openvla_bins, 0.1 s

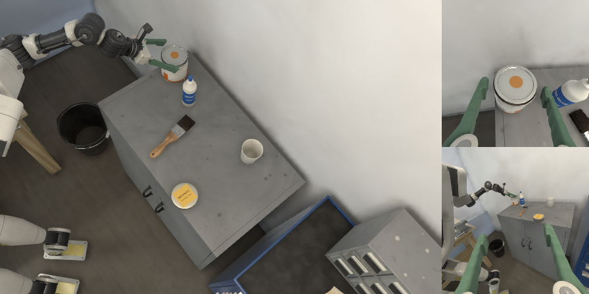R -373 450 897, 19 -78 60, 96 27 6, 124. L -202 -352 1397, 64 -4 77, 40 87 -30, 116. Camera 1309, 12 -37 -92

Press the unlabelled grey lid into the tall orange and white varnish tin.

128 128 128 128 128 128 255 132 125 124 127 127 128 157
